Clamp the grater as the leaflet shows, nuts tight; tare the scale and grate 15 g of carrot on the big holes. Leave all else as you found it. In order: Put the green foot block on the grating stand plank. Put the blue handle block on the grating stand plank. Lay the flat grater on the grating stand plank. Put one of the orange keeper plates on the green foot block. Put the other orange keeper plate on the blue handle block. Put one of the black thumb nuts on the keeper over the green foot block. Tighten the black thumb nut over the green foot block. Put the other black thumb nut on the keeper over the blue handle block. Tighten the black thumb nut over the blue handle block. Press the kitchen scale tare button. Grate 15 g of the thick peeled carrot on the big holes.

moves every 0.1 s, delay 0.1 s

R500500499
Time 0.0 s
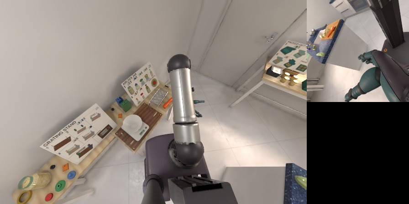C558 R600673345594533488475540412096t515488623i521606624m504606625r487607622l472604602e535572342

R501495499
R501489499
R501483499
R500481499
R500484499
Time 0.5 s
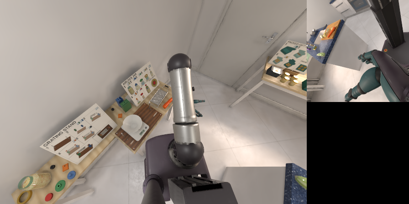C558 R601671345594533488475540412096t515488623i521606624m504606625r487607622l472604602e535570341

hold
hold
hold
hold
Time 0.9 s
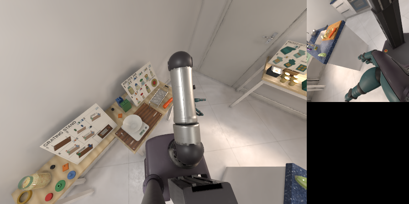C558 R600667345594533488475540412096t515488623i521606624m504606625r487607622l472604602e534567339

hold
hold
hold
R501499498
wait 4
R500501499
R500505499e500506500
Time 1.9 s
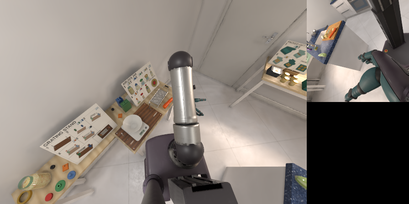C558 R601667345594533488475540412096t515488623i521606624m504606625r487607622l472604602e534567339

R500512499e500513500
R501519499e500520500
R501526499e500526501
R501532499e500532503
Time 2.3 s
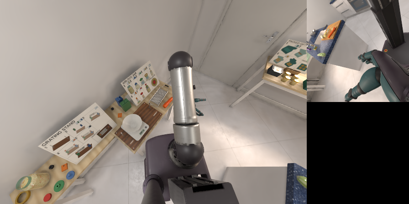C558 R601667345594533488475540412096t515488623i521606624m504606625r487607622l472604602e534567339

R500534499e500533503
R500532499e500532502
R500530499e500530501
R501527499e500528500
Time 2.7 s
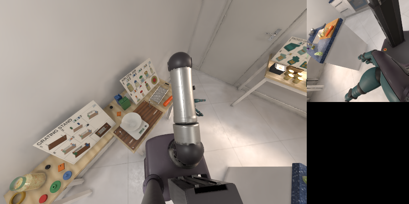C558 R601669345594533488475540412096t515488623i521606624m504606625r487607622l472604602e534567340

R501528499e500529500
R501529499e500529500
R500528499e500529500
R500527499e500528499
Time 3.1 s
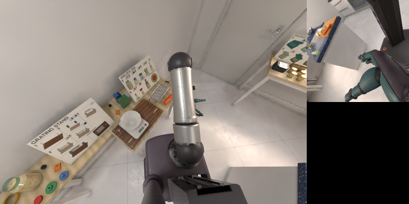C558 R601669345594533488475540412096t515488623i521606624m504606625r487607622l472604602e534567340

R500529499e500529500
R500528499e500529500
R501528499e500529500
R501529499e500529500
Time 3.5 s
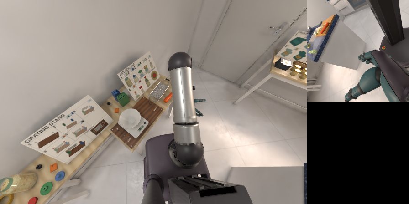C558 R601669345594533488475540412096t515488623i521606624m504606625r487607622l472604602e534567340

R501529499e500530500
R500530499e500530500
R500529499e500530500
R500528499e500529499
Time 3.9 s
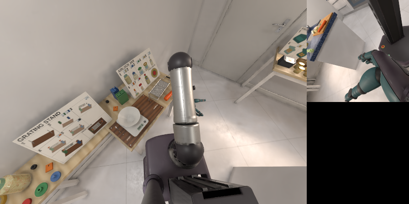C558 R601669345594533488475540412096t515488623i521606624m504606625r487607622l472604602e534568340

R500524499e499526498
R500519499e499522497
R500512499
hold
